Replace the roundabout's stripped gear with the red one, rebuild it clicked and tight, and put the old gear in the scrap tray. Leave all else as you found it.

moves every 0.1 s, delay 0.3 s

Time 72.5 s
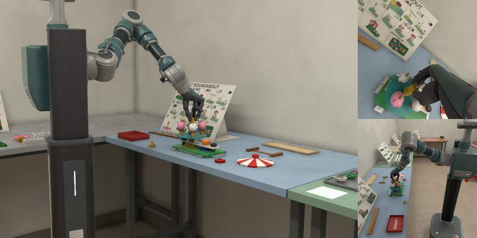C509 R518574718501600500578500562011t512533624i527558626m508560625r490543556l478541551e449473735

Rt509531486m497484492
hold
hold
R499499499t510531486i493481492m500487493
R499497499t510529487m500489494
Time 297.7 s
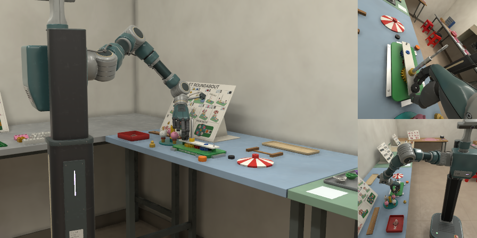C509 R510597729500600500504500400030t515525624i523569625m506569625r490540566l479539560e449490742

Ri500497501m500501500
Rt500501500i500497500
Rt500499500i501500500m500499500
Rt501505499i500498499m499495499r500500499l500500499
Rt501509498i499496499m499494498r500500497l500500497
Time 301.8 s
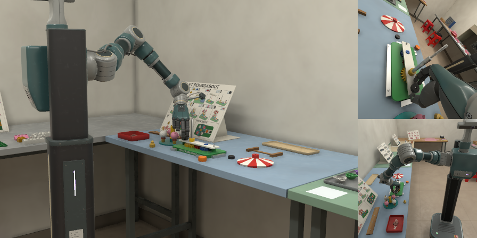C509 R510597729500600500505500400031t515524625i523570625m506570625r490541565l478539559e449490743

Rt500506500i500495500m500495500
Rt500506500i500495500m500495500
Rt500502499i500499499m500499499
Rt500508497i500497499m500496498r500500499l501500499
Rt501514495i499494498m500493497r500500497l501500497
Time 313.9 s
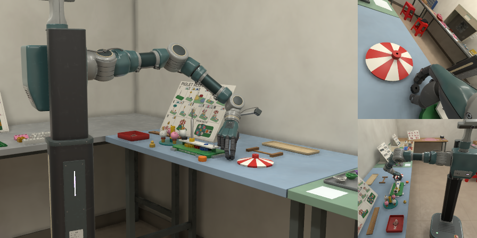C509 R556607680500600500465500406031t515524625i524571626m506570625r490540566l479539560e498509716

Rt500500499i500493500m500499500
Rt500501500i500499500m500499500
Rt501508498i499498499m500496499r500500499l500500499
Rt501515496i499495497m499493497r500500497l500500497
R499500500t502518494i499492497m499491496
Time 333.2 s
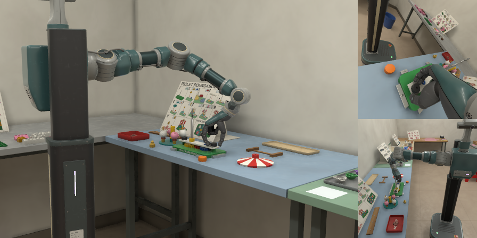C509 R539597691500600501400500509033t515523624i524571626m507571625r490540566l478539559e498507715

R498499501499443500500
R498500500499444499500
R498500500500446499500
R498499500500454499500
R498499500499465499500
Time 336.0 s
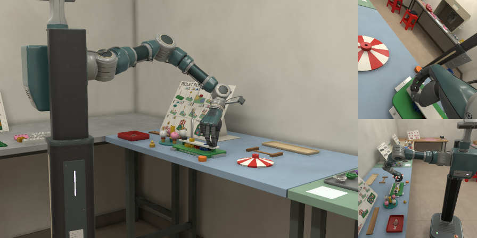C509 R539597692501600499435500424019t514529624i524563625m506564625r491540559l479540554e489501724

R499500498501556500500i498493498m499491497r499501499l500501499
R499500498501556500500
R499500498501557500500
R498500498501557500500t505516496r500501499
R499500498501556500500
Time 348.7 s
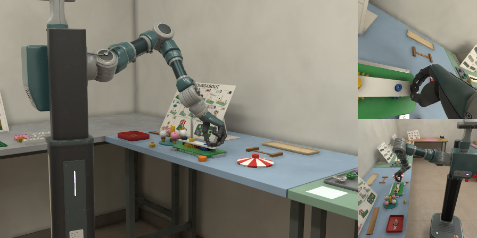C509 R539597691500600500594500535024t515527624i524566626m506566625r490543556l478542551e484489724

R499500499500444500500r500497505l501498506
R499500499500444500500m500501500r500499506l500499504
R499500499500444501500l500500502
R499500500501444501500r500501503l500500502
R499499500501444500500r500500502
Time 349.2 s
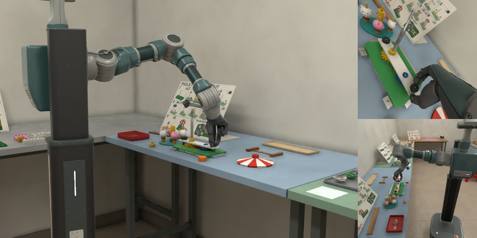C509 R539597691501600499521501598032t515523624i524570626m506570625r490540562l478540556e496501717

R499499500500445500500
R499499500500445500500r500499501l501500501
R500500500500445500500l501500501
R500500501500445500500r500500501
R499499501499445499500l500499501
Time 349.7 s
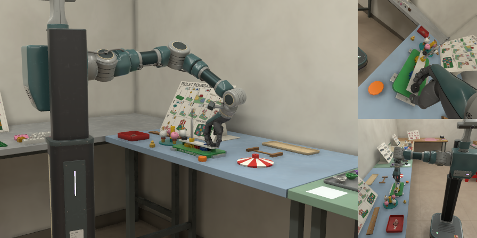C509 R539597691500600500427500569033t515523624i524570626m506571625r490540565l478540558e500507712

R499499501499444499500
R499499501499444499500
R499499501500445499500
R498499500500445500500
R498499500499445500500
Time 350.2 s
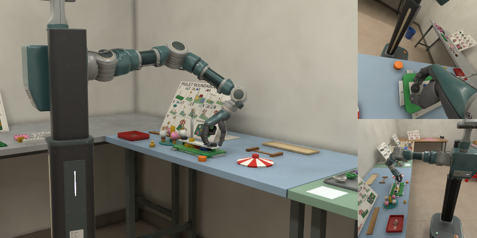C509 R540597691500600500403500474033t515523624i524570626m506571625r490540566l479539560e496505718

R498499500499446499500
R498499500499454499500
R498499500499466499500
R498500499500481499500
hold
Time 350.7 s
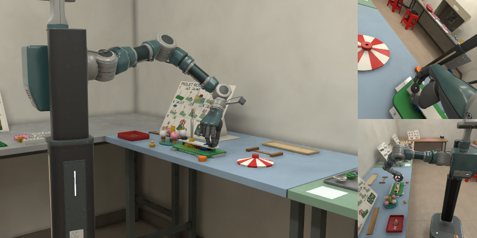C509 R539597691500600500466500406033t515523624i524570626m506571625r490540566l478539560e482497729

hold
hold
Rt500505500i499494500m500496500
hold
Rt500505500i500494500m500496500
Rt500504500i500494500m500496500
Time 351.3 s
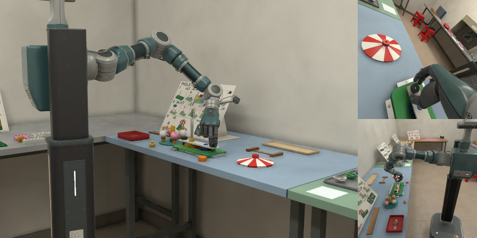C509 R539597691500600500482500402032t515523624i524570626m506570625r490540566l478539560e479495731

Rt499501500i500499499m500496500
Rt499499500i500500499m500496500
Rt500504499i499495499m500499500
Rt501511498i499492499m500497499r500500498l500501498
Rt501514496i499491498m500496498r500500497l501500497
Rr500500497l501501497
R500500500500512500500t501513497i499491498m499494498r500500497l501501497
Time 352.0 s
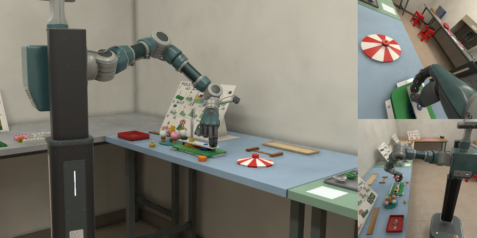C509 R539597691500600500482500402022t515527624i524563626m506564625r490540566l478539559e479495731

R500500499500533500500t501513497r500500497
R500500499501549500500r500500497l500500498
R499500499501554501500t502515496i498490497m500493497r500500497l500500498
R499500499501555501500t503517495m500492496l500500498
R499500499501555500500t504517495r500501497l500501498
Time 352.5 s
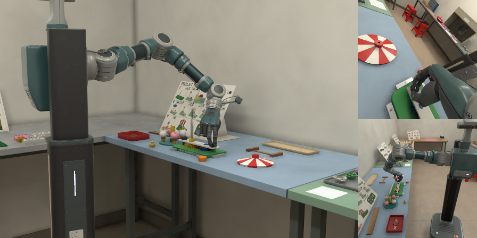C509 R539597691501600500444500417019t514529624i525562626m506564625r490540561l479540555e486500727

R499500499501555500500i498490497m500491497l500501498
R499500499501555500500
R500500499501554500500r499501499l500501499
R500500499501554500500
R499500499501555500500
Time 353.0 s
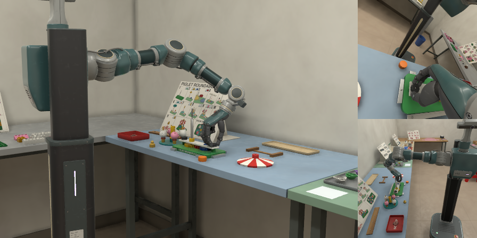C509 R539597691500600499400500493019t514529624i525562626m507564625r490541557l478541552e498506715

R499500498501555500500i497489496r500502499
R499500498501554499500
R499500499500554499500
R499500499500555500500
R499500499500555500500
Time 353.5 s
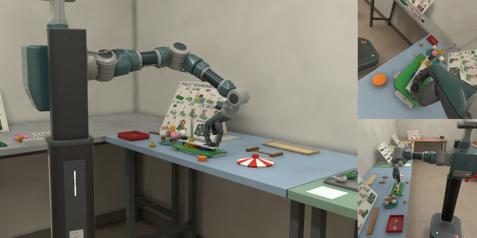C509 R539597691500600500448499585019t515529624i524562626m507564625r490543556l478542551e500507713

R500500498500555500500
R499500498500554500500
R499500499500554500500
R499500499500554500500
R499499499500554500500
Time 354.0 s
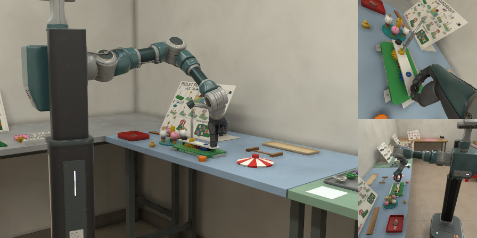C509 R539597691500600501535500594019t516529624i524563626m507564625r490543556l478542551e494498718

R499499498499555500500
R499499498499543500500
R498499498499521500500
hold
hold
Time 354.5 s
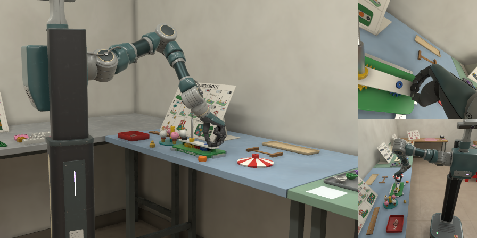C509 R539597691500600501597500522019t516529624i524563626m507564625r490543556l478542551e482486724

hold
R499500498
R499500498500499500500
hold
hold
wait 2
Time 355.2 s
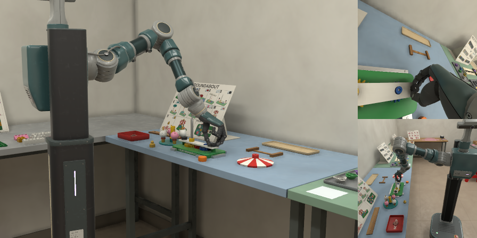C509 R539597691500600501599500512019t516529624i524563626m507564625r490543556l478542551e481486725

hold
Rt502511497i499493498m499494497
R499499498499497500500t500503500i500498500m500499500
R499499498499492500500t500499500i500501500m500501500
R499500498500485500500t500498500i499501500m500501500
R500500498500468500500i499501499m500501499
R501500499500450500500t500497500i500501500m500502500
R500500499500440500500t500495500i500506499m500505500r500499502l500499501
R500500499500438500500t499496500r500498505l501497503
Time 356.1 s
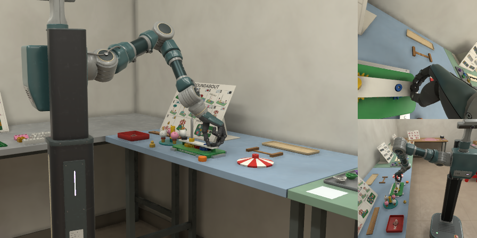C509 R539597691500600500590500543024t516527625i524567626m507566625r490543556l478542551e484488724

R499500499500438500500i500503499r500499504l500499504
R499500498500438500500r500497504l500499503
R498500498501438500500r500498504l500501504
R499499499501438500500
R499499499500439500500r500500502
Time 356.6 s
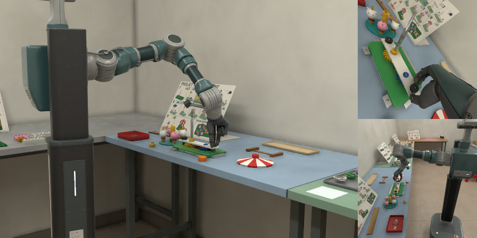C509 R539597691500600499514501599033t515523625i524571625m507571625r490541561l478540555e496501716

R499499499500439500500r500500502l500500501
R499499500500439500500
R499499500499440500500
R499499500499440500500r500501501l501499501
R499499500500440500500
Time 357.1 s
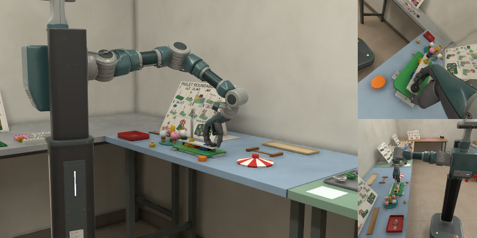C509 R539597691500600500417500556033t515523625i524571625m507571625r490540565l478540558e500507712

R499499500500440500500
R499499501499440499500l500499501
R499499501499440499500e473490527
R498499500499442499500
R498499500499451500500
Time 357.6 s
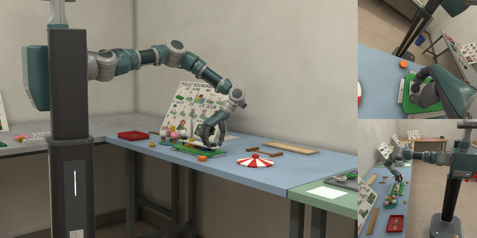C509 R539597691500600501412501452033t515523625i524571625m506571625r490540566l479539559e493503720

R498499500499464500500
R498499499499481500500
R499499498
R500499498500499499500
hold
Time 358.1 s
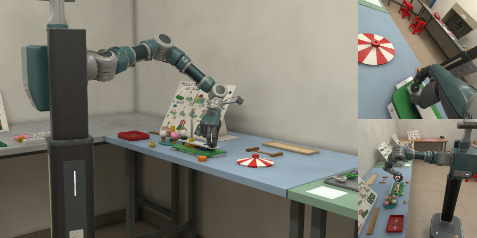C509 R539597692500600500469500405033t515523625i524571625m506571625r490540566l479539560e481497730

R499499499500500500500
hold
R499500499
Rt500503500i500498500m500497500
Rt500506500i500496500m500495500
Ri500496500m500495500
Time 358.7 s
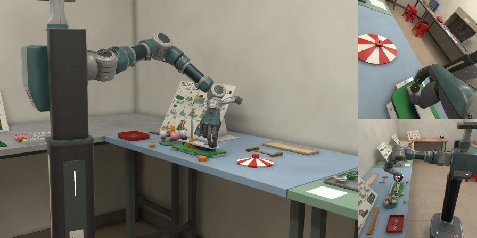C509 R539597692500600500470500405033t515523625i524571625m506571625r490540566l479539560e481497730

Rt500505500i500496500m500495500
Rt500505500i500496500m500499500
Rt500500499i500496501
Rt500499499i500496500m500500499
Rt500507498i499498499m500496498
Rt501516496i499495497m499492497r500500497l501501498
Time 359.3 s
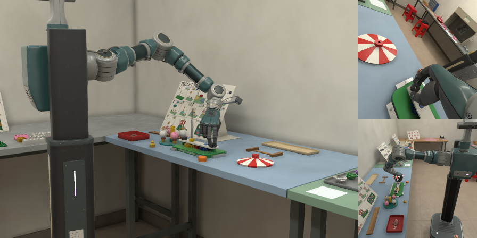C509 R539597692500600500470500405022t515529625i524565626m507567626r490540566l479539560e481497730

Rt501518495i499493497m499491497
R499499499500502500500r500500497l501500497
R499499498500510500500m500491497r500500497l501500497
R499499498500521500500t501516495i498492498r500500497
R499499498500537500500t502517495r500500497l500500498
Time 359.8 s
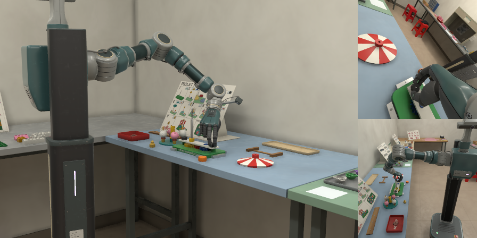C509 R539597692500600500469500405019t515531624i524564625m506565625r490540563l479539557e481497730

R499499498501550500500r500500497l500500498
R499499498501556500500t502519494i499491498m500490497l500500498
R499499498501558501500t502521493i498490497m500489496r500501497l500501498
R499499498501558501500t503522493l500501498
R498499499501558500500t503522492
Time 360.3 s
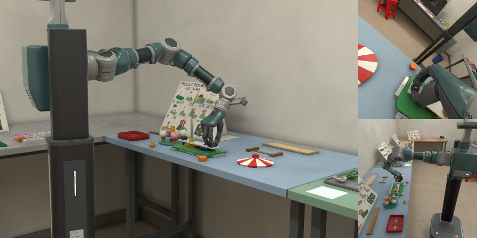C509 R539597691501600499410500457018t514531624i524564625m506565625r490540559l479540553e492503722

R498499499501558500500r499501499l500501499
R498499499501558500500
R499499499501559500500
R499499500501559500500t504522492m500488495r500502499
R499499500501558500500
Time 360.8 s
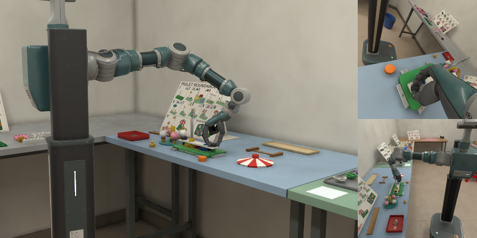C509 R539597691500600500413500549018t514531624i523564625m506565625r490542556l478541551e500508713

R499499500500556500500
R499499500500551500500
R499499500500545499500
R499499500500541499500
R499499500500540500500
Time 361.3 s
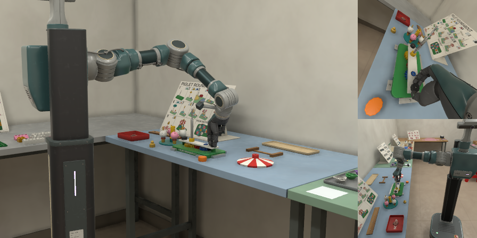C509 R539597691499600500497500600018t515531624i524564625m507565625r490543556l478541551e498504715

R499499500500540500500
R500499499500540500500
R500499499500540500500
R500499499500540500500
R500499499499540500500
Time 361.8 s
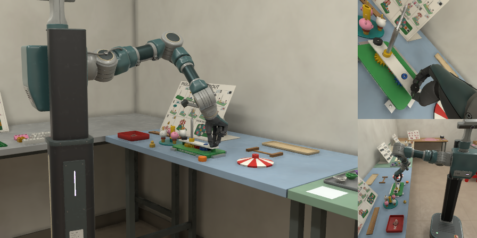C509 R539597691500600500566500575018t515531624i524564625m507565625r490543556l478541551e491495720

R500498499499537500500
R500498498499524500500
Rt508522492
R500499497500502499500
hold
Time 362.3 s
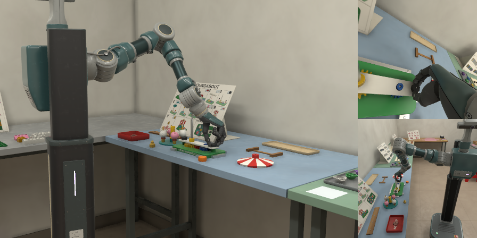C509 R538597692500600500598500521018t510532624i524563625m507566625r490543556l478541551e483487725

Rt511522492i498492497m498486494
Rt508517495i499494498m498489496
R501498497t503506499i500498500m500496499
Rt499499500i499500500m501501500
Rt499499500i499501500m501502500
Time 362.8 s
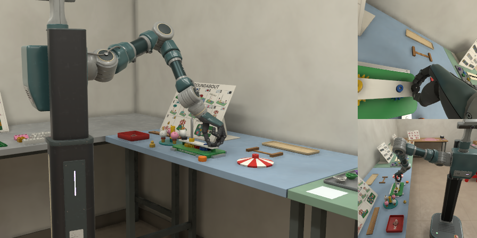C509 R538597692500600501598500519018t511532624i524563625m506566625r490543556l478541551e482487725

R500499497499499500500t500499500i499502500m500502500
R500499498t500498500i500502500m500503500
Rt501494500i500504500m500505500r500499501l500499501
Rt502488500i500511499m500510500r500499502l500499504
Rt503488500i500511500m500509500r500498506l500499503
